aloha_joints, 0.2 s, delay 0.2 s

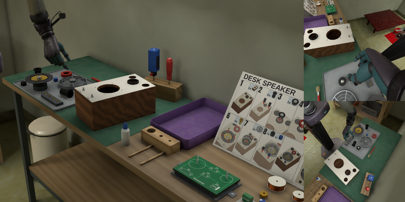R joints -3 47 23 110 118 -58 34, 475 26 187, 53 -14 -84, -62 -74 -27, 32, tips 15 14 124, 15 79 125, 6 44 74, -10 40 66, -22 39 60. Torso joints 886. Base. Camera -424 -1495 821, 62 66 -43, 73 -68 1
[-0.055, 0.820, 0.399, 1.925, 2.056, -1.020, 0.601, 0.33, 0.015, 0.014, 0.124, 0.015, 0.079, 0.125, 0.006, 0.044, 0.074, -0.010, 0.040, 0.066, -0.022, 0.039, 0.060, 0.886, 0.000, 0.000, 0.000]

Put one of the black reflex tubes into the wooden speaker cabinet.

[0.061, 0.896, 0.457, 1.798, 2.280, -1.012, 0.592, 0.33, 0.015, 0.014, 0.124, 0.015, 0.078, 0.125, 0.006, 0.044, 0.074, -0.010, 0.040, 0.066, -0.021, 0.039, 0.059, 0.886, 0.000, 0.000, 0.000]
